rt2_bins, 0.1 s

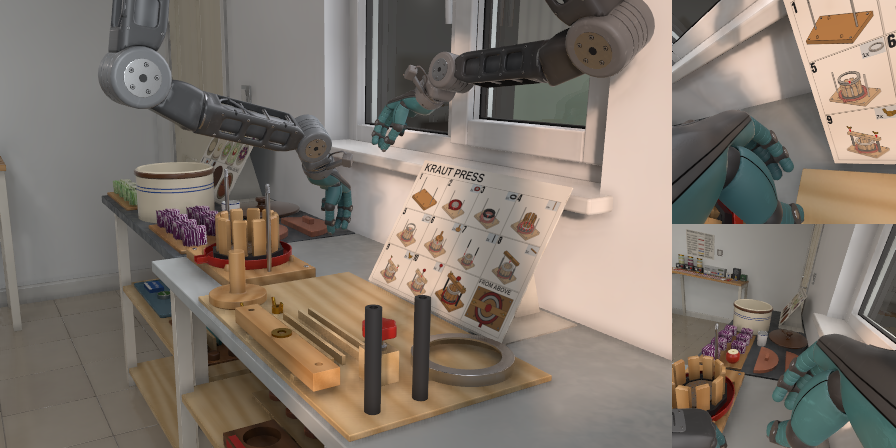R 399 -67 312, -3 45 -89, 87 45 20, 20, tips 15 29 124, 23 64 125, 6 64 126, -10 40 66. L 333 21 140, 1 2 -100, -97 23 0, 34, tips 15 -22 125, 23 -71 126, 7 -71 126, -10 -40 66. Base. Camera -1046 -228 466, 96 17 -22, 18 -98 0

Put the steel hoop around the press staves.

0 128 128 128 128 128 128 202 128 128 128 128 128 128 128 128 128 128 128 128 117 115 120 128 128 122 166 128 128 128 128 128 128 128 128 128 128 128 128 128 128 128
